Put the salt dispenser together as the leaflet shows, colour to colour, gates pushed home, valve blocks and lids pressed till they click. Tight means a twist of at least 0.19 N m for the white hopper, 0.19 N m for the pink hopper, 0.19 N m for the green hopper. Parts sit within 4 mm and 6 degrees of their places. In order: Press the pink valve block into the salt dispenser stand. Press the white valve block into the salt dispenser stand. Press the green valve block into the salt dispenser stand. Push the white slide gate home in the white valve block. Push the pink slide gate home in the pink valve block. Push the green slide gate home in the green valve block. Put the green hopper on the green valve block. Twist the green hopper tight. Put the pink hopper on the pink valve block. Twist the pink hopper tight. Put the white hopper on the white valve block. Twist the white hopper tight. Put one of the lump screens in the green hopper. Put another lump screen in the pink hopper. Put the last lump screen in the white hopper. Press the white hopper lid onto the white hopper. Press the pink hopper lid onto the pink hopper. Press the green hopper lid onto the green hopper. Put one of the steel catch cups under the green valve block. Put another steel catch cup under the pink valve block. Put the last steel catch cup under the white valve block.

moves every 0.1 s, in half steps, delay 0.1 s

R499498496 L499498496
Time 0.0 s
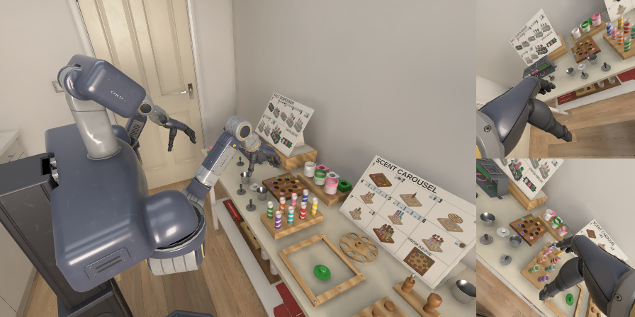C531 R517625442500600500580500561096t515488623i521606624m504606625r487607622l472604602e453628395 L432618485500600500420500439096t515512623i521394624m504394625r487393622l472396602e363628468

hold
Ri501500500r500489501l500498501
Ri502500500m501500500r500458494l502476507
Ri502500500m502500500r502437467l506446496
Rm502500500r503451448l507440468
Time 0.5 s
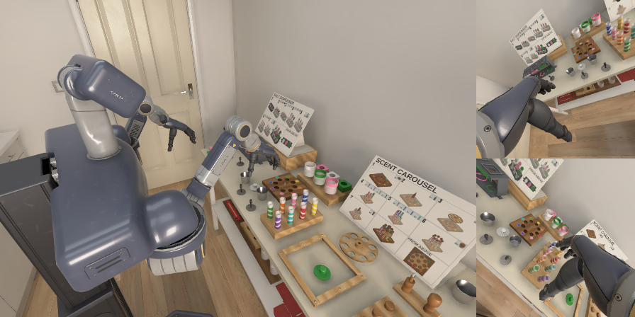C531 R517625442500600500579500561096t515488623i523605624m505606625r488561612l474575609e453628395 L432618485500600500420500439096t515512623i521394624m504394625r487393622l472396602e363628468

Rl505463455
Rl501490466
Rl500500486
Rr500500498l500502495
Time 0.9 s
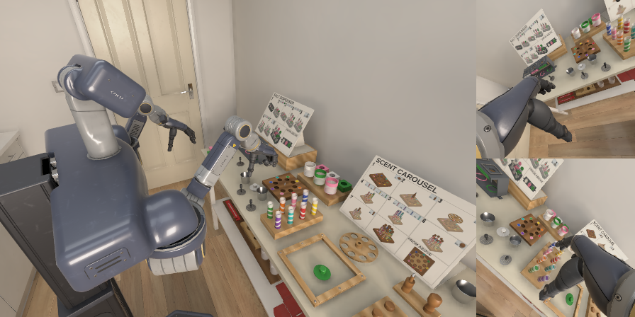C531 R517625442500600500579500561096t515488623i523606624m506606625r490540570l478538563e453628395 L432618485500600500420500439096t515512623i521394624m504394625r487393622l472396602e363628468

Rr500501496l500501497 B502501503
B507503511
Rr500500498 B514506522
Rr500500499 B521509532
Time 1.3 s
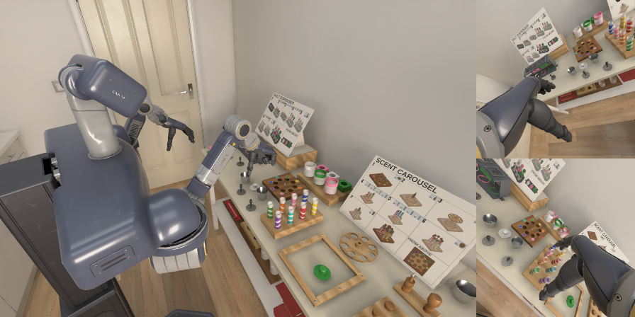C531 R515624447500600500577500563096t515488623i523606624m506606625r490540567l478539560e453628399 L429618488500600500423500437096t515512623i521394624m504394625r487393622l472396602e361628469

B527512542
B532515551
B537518559
B541520565
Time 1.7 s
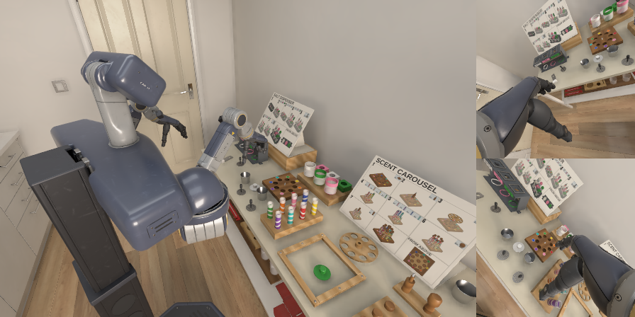C531 R508625476500600500567500574096t515488623i523606624m506606625r490540566l478539560e453628418 L416618502500600500433500426096t515512623i521394624m504394625r487393622l472396602e352628473

B544522570
B546523574
B547524577
B548524577
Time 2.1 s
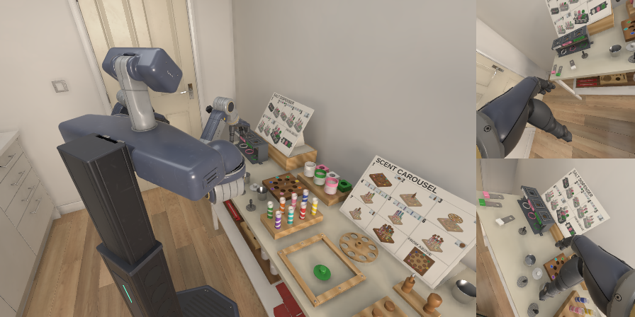C531 R488625514500600500548500588096t515488623i523606624m506606625r490540566l478539560e448628445 L392618519500600500452500412096t515512623i521394624m504394625r487393622l472396602e337628475

B548524576
B546523574
B544522571
B541520565
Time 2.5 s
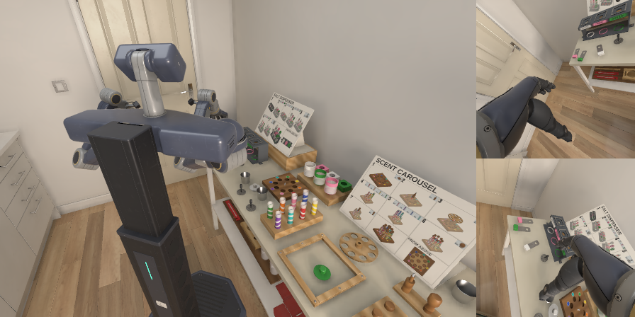C531 R459625547500600499527500596096t515488623i523606624m506606625r490540566l478539560e436628471 L365618530500600500473500404096t515512623i521394624m504394625r487393622l472396602e321628475

B536517558
B531515550
B526512542
R503498495 B520509532
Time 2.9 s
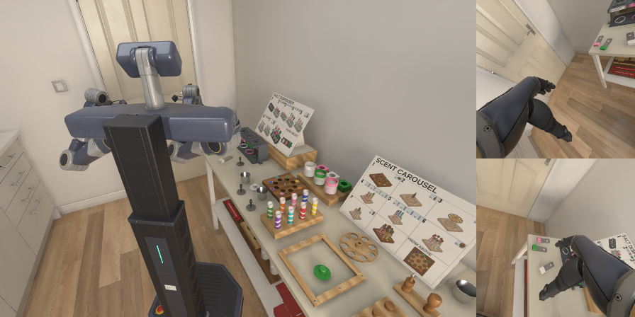C531 R435625566500600500511500599096t515488623i523606624m506606625r490540566l478539560e425628487 L345618534500600500489500401096t515512623i521394624m504394625r487393622l472396602e311628473

B514506522
B507503511
hold
hold
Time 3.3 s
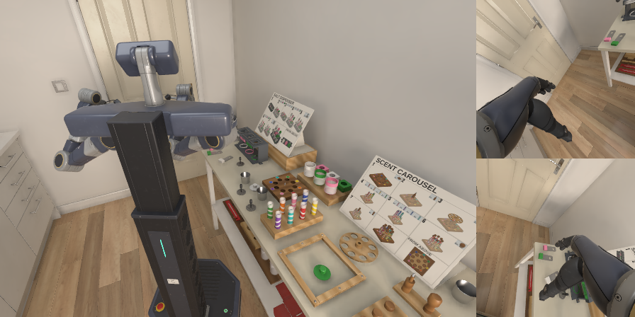C531 R429625570500600500507500600096t515488623i523606624m506606625r490540566l478539560e422628490 L340618534500600500493500400096t515512623i521394624m504394625r487393622l472396602e308628472

R520500491500498500500t500505501i500492501m500495500
R541506490500496498500t500512501i500485501m500488500
R567510486501496496500t500512501i500486500m500488500
R587510479501494496500t500513500i501489500m500488500
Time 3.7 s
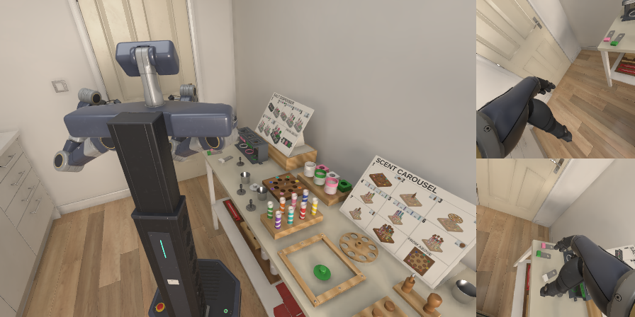C531 R437626568502600500505500600080t515498624i523591625m506596625r490540566l478539560e424630491 L340618534500600500493500400096t515512623i521394624m504394625r487393622l472396602e308628472

R600510472501492496500t500505500i501495500m500494500
R606512470501492494500t500506500i500497500m500495500e525516519
R604512471501492494500t500504500i500498500m500499500e526512523
R604512473501492494500t500516500i499493500m500493500r500500498l501500498e532510529
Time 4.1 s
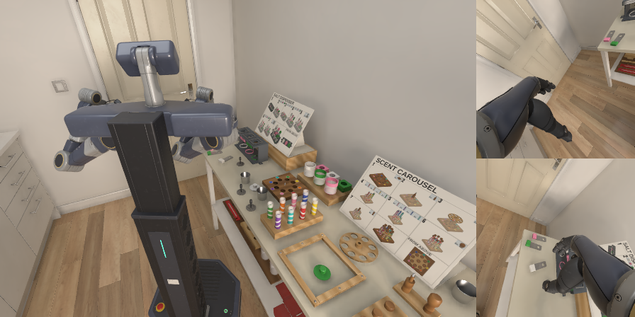C531 R460629562506600501498499600065t515507624i524586625m506589625r490540566l478539560e430634496 L340618534500600500493500400096t515512623i521394624m504394625r487393622l472396602e308628472

R604512473501492494500t500504500i500498500m500497500r500500499l501500499e526498531
R604512473501494494500t500497500i500502500r500500501e516484531
R604512471501494496500r500500501l500500501e509466537
R604512471501492494500t500496500e510456543
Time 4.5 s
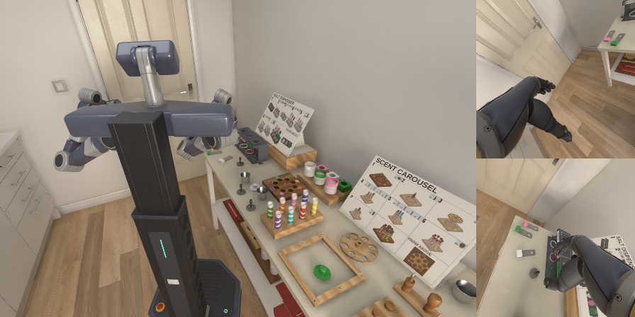C531 R483632557510599502493498600061t515509625i524585625m506585625r490540566l479539559e434631503 L340618534500600500493500400096t515512623i521394624m504394625r487393622l472396602e308628472

R604512473501492494500e520452551
R604512473501492494500e530444556
R604512473501492494500e543446558
R604512473500492492500e557448556
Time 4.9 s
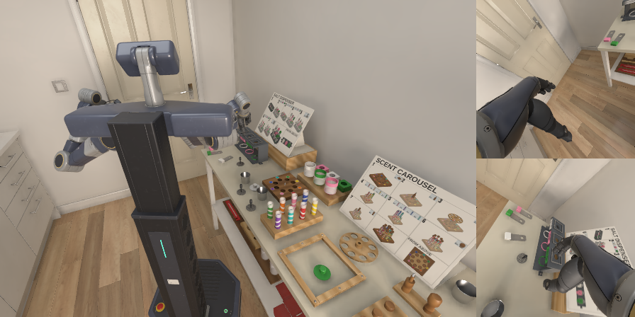C531 R506635552514599504487498599062t515508625i524585625m506585625r490540566l479539560e441619516 L340618534500600500493500400096t515512623i521394624m504394625r487393622l472396602e308628472

R604512471502492491500e564448552
R604512471502492493500e582456548
R604512471501492494500e590462542
R604512471501492494500e592468533
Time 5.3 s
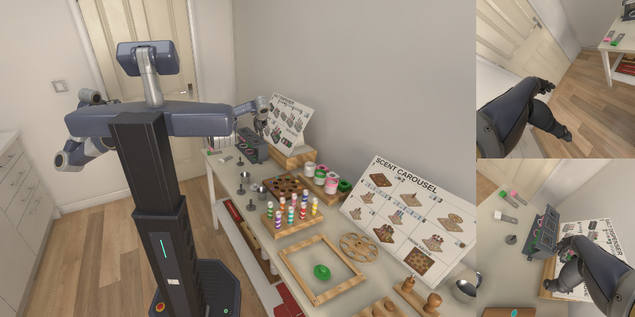C531 R530637546518598506480498598062t515508625i524585625m506585625r490540566l479539560e459609527 L340618534500600500493500400096t515512623i521394624m504394625r487393622l472396602e308628472

R604512473501492494500e600480523
R604514473501492494500e604492514
R602514471502492493500
R602512471502492493500
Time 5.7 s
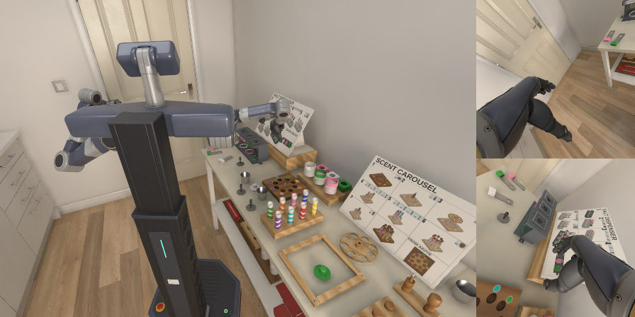C531 R553640541522597508474498597062t515508625i524585625m506585625r490540566l479539560e482606530 L340618534500600500493500400096t515512623i521394624m504394625r487393622l472396602e308628472

R604512471501492494500e600504486
R604512471501494494500e596494481
R602514471502494493500
R598520472502492493500
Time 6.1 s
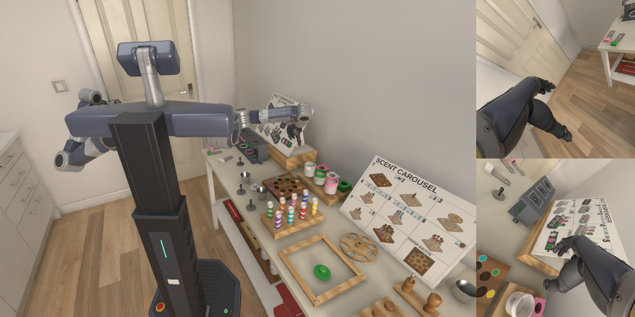C531 R576644535526596510469499595062t515508625i524585625m506585625r490540566l479539560e505606526 L340618534500600500493500400096t515512623i521394624m504394625r487393622l472396602e308628472

R590538474502492493500
R583558478502494493500e566518459
R571574481501496496500e556520460
R564582483501496496500e549534455
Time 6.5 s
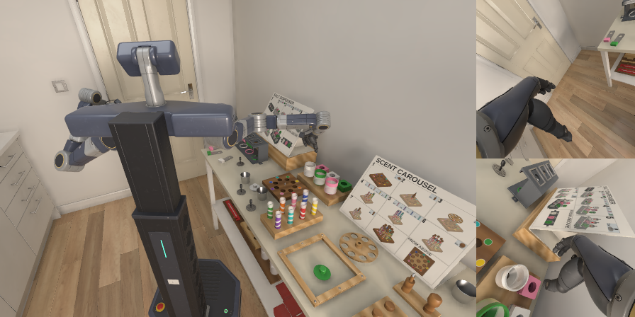C531 R595655530528595512464499593062t515508625i524585625m506585625r490540566l479539560e521609517 L341618534500600500493500400096t515512623i521394624m504394625r487393622l472396602e308628472

R560586483501496494500e549544449
R554580485501496496500e545534448
R540562488501496496500
R527540491
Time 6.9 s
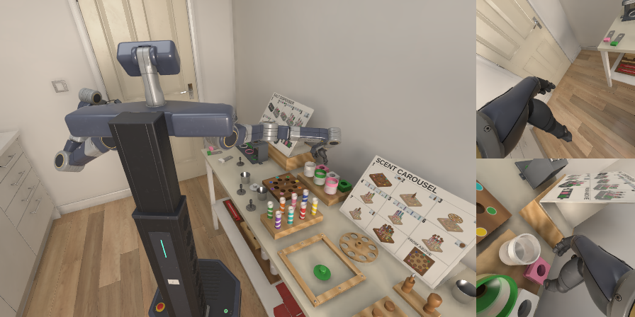C531 R607673527530594513460500592062t515508625i524585625m506585625r490540566l479539560e532617506 L341618534500600500493500400096t515512623i521394624m504394625r487393622l472396602e308628472

R513518495
hold
hold
hold
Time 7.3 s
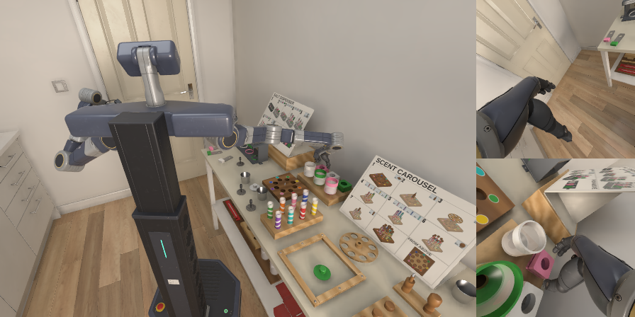C531 R609675527531594513460500592062t515508625i524585625m506585625r490540566l479539560e533617504 L341618534500600500493500400096t515512623i521394624m504394625r487393622l472396602e308628472

R498500499
hold
hold
R498498499
hold
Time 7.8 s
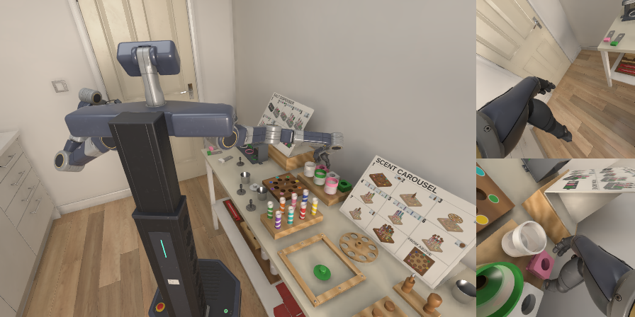C531 R609675527531594513460500592062t515508625i524585625m506585625r490540566l479539560e533617504 L341618534500600500493500400096t515512623i521394624m504394625r487393622l472396602e308628472

hold
hold
Re500506498
Re496524491
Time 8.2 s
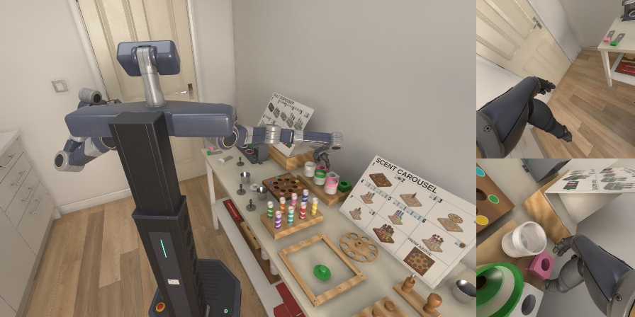C531 R609675527531594513460500592062t515508625i524585625m506585625r490540566l479539560e533618504 L341618534500600500493500400096t515512623i521394624m504394625r487393622l472396602e308628472

Re496536484
Re497538480
Re497538478
Re498536476
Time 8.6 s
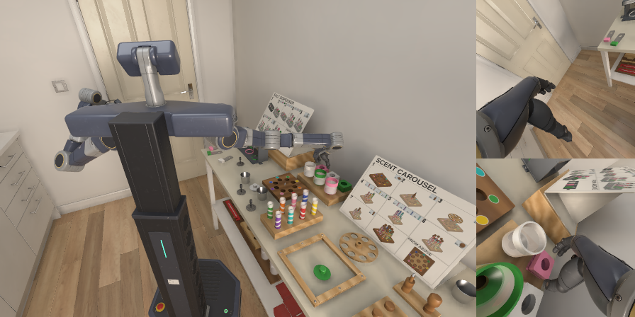C531 R609675527531594513460500592062t515508625i524585625m506585625r490540566l479539560e532626500 L341618534500600500493500400096t515512623i521394624m504394625r487393622l472396602e308628472

Re500532473
Re501530471
Re501528471
Re503526468
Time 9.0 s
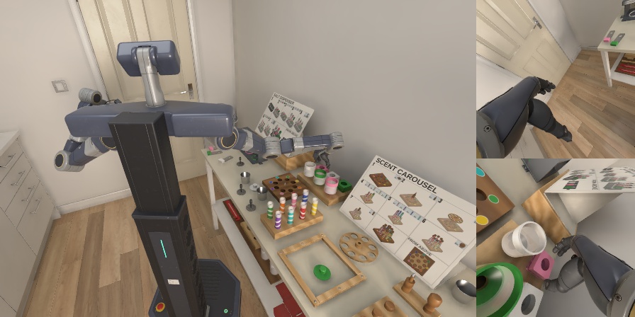C531 R609675527531594513460500592062t515508625i524585625m506585625r490540566l479539560e532633494 L341618534500600500493500400096t515512623i521394624m504394625r487393622l472396602e308628472

Re504522466
Re504520466
Re506518466
Re506516466
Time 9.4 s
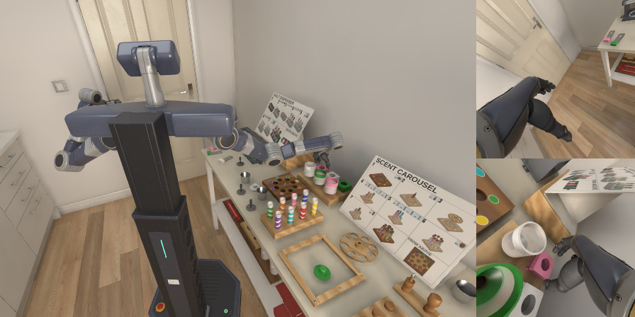C531 R609675527531594513460500592062t515508625i524585625m506585625r490540566l479539560e533638486 L341618534500600500493500400096t515512623i521394624m504394625r487393622l472396602e308628472

Re508512465
Re508510463
Re509508463
Re508504467
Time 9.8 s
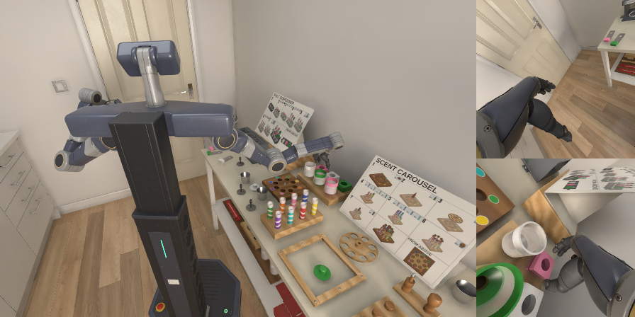C531 R609675527531594513460500592062t515508625i524585625m506585625r490540566l479539560e535640478 L341618534500600500493500400096t515512623i521394624m504394625r487393622l472396602e308628472

hold
hold
R498498500
hold
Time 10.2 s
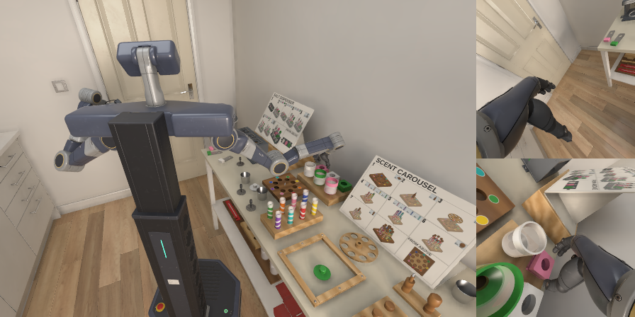C531 R609675527531594513460500592062t515508625i524585625m506585625r490540566l479539560e536640476 L341618534500600500493500400096t515512623i521394624m504394625r487393622l472396602e308628472

hold
R498510499
R496522501
R496528501
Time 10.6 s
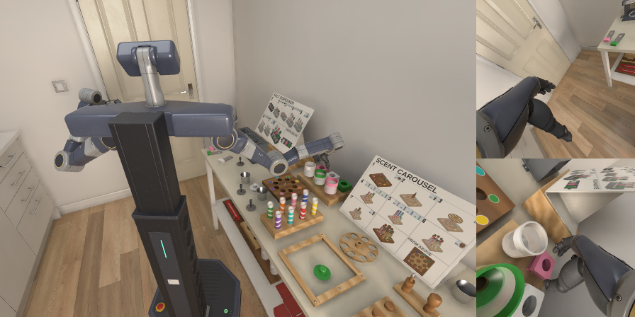C531 R608678527531594513460500592062t515508625i524585625m506585625r490540566l479539560e535641476 L341618534500600500493500400096t515512623i521394624m504394625r487393622l472396602e308628472

R498528499
R498524499502500500500
R500518498
R500510498
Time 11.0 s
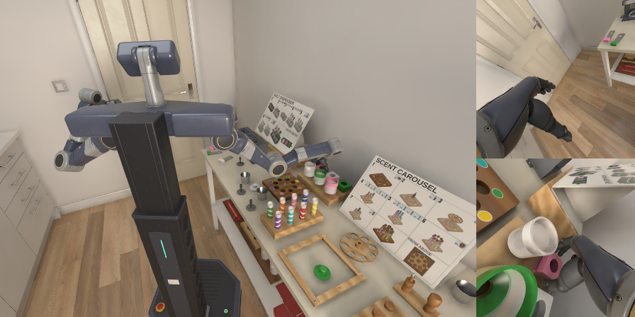C531 R608683528531594514460499592062t515508625i524585625m506585625r490540566l479539560e534642476 L341618534500600500493500400096t515512623i521394624m504394625r487393622l472396602e308628472

hold
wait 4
R500496498
hold
hold
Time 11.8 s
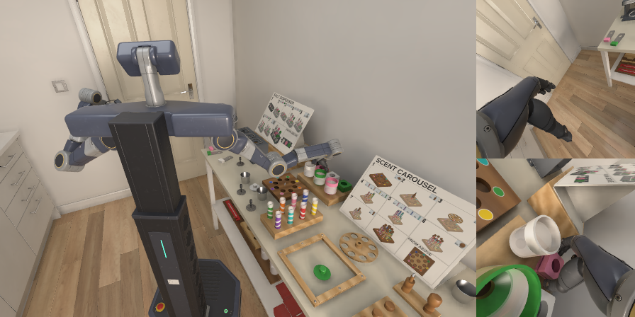C531 R608683528531594514460499592062t515508625i524585625m506585625r490540566l479539560e534642476 L341618534500600500493500400096t515512623i521394624m504394625r487393622l472396602e308628472

hold
Rt500505500i500495500m500495500
hold
Ri500495500m500495500
Rt500504500i500495500m500495500
Rt500500499i500499500m500499500
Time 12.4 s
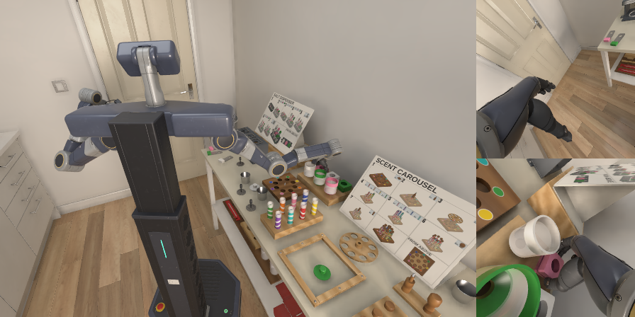C531 R608683528531594514460499592053t515511625i524580625m506580626r490540566l479539560e534642476 L341618534500600500493500400096t515512623i521394624m504394625r487393622l472396602e308628472

Rt500509499i500497500m500497499r500500499l500500499
Rt501518498i499494499m500493498r500500497l500500497
Rt501523497i499490499m500490498l501500497
R498490499t501521497m500490498r500500497
R498474499t501522496i499487498m500488497r500500497l501501498
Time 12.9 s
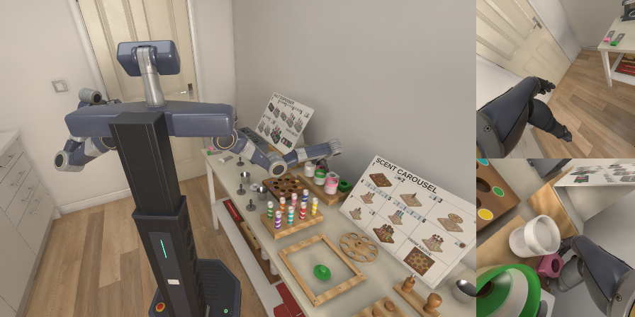C531 R608683528531594514460499592051t515514624i524580625m506580625r490540563l479539557e534642476 L341618534500600500493500400096t515512623i521394624m504394625r487393622l472396602e308628472

R498456500r500500497l500500498
R498442499r500500497l500500498
R487428499r500500497l500500498
R474414502
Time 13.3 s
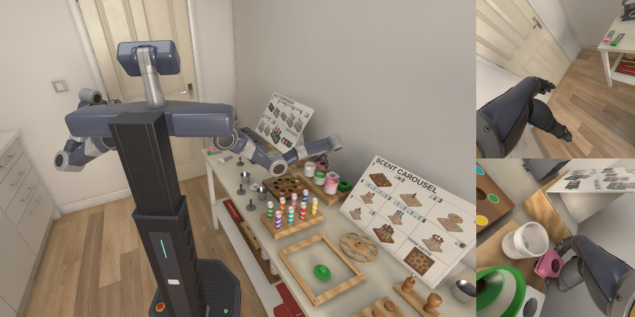C531 R608673528531594514460499592051t515514624i524579625m506579625r490540560l479539554e535641476 L341618534500600500493500400096t515512623i521394624m504394625r487393622l472396602e308628472

R460406504i499489499r500501498l500501498
R450406504
R434426506
R414456511r499501499l500501499
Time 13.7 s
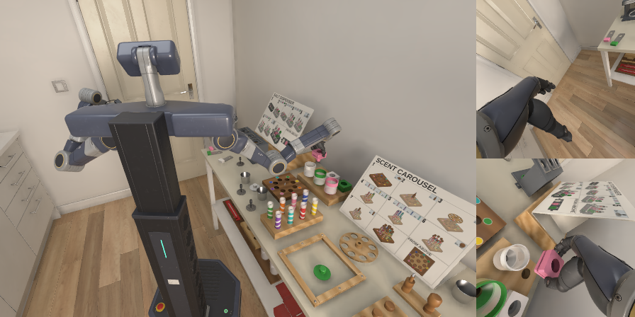C531 R598653529532594514460499592051t515514624i524579625m506579625r491541558l479540552e533642479 L341618534500600500493500400096t515512623i521394624m504394625r487393622l472396602e308628472

R400480512
R392494514
R392498512i499488498r500501499
R392498512
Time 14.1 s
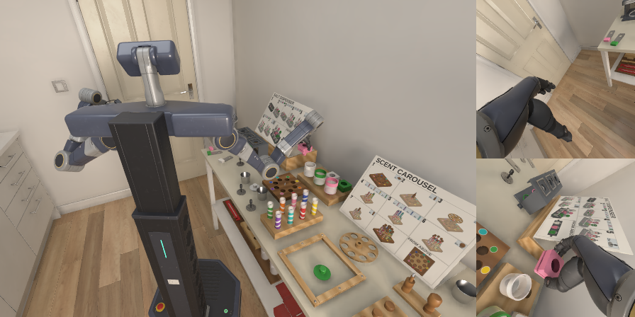C531 R576649532532594514460500592051t515514624i524579625m506579625r490542557l478541551e522652479 L341618534500600500493500400096t515512623i521394624m504394625r487393622l472396602e308628472

R392498514
R392498514
R396498521
R401498534
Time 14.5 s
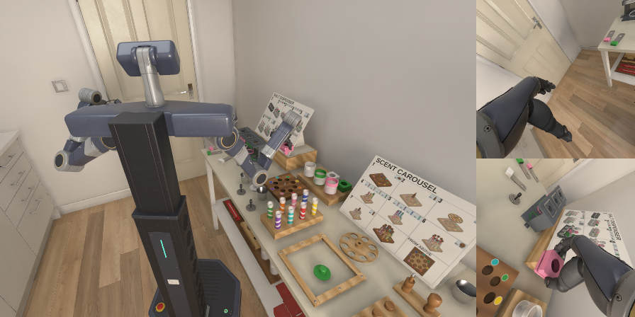C531 R552648535532594514461500592050t515514624i524579625m506579625r490542556l478541551e510659479 L340618534500600500493500400096t515512623i521394624m504394625r487393622l472396602e308628472

R411498550
R424496570500498500500
R438498583
R450498592
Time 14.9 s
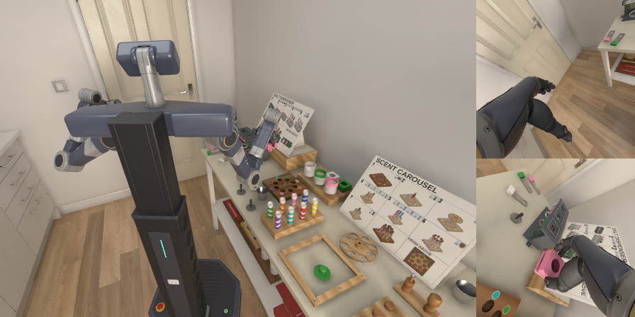C531 R534648548532594514460500592050t515514624i524579625m506579625r490542556l478541551e505660483 L340618534500600500493500400096t515512623i521394624m504394625r487393622l472396602e308628472

R460496596
R464496597e507474546
R464496597
R464496597
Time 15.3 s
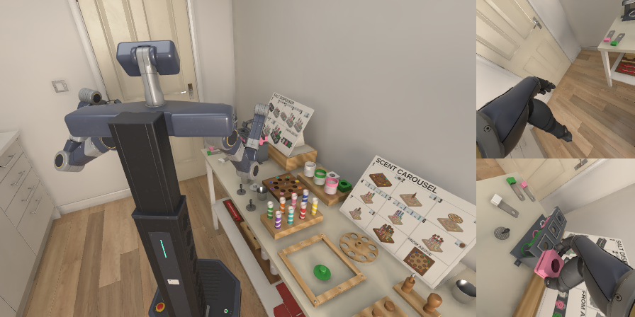C531 R524648570532594513460501592050t515514624i524579625m506579625r490542556l478541551e505654494 L340618534500600500493500400096t515512623i521394624m504394625r487393622l472396602e308628472

R462496598
R464496597
R464496597
R466496597
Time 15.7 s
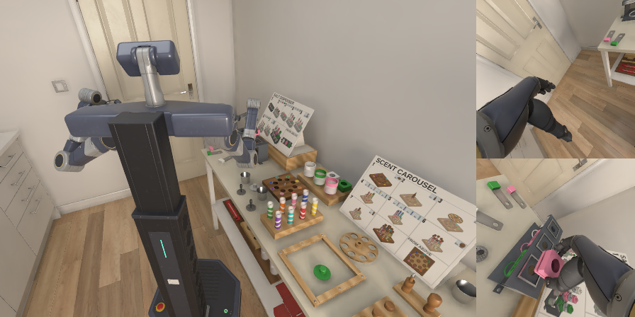C531 R515647592532594513460501592050t515514624i524579625m506579625r490542556l478541551e503646506 L340618534500600500493500400096t515512623i521394624m504394625r487393622l472396602e308628472

R473506576
R486520543
R497522515
R502512501
